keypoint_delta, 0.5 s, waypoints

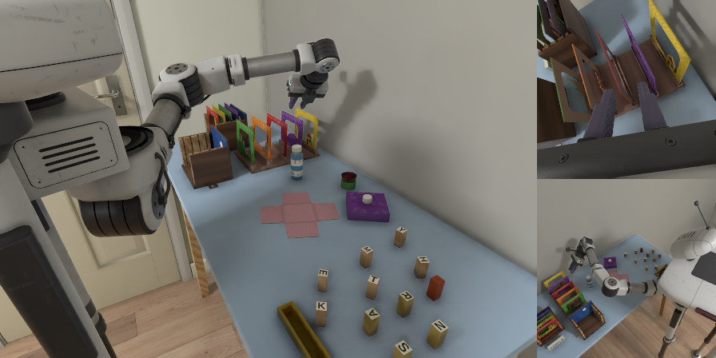R 78 276 984, -26 72 64, 96 14 23, 28. Base. Camera 491, -2 48 88, 100 5 0

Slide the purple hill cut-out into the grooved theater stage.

R506501586486512473480504493 B500500500
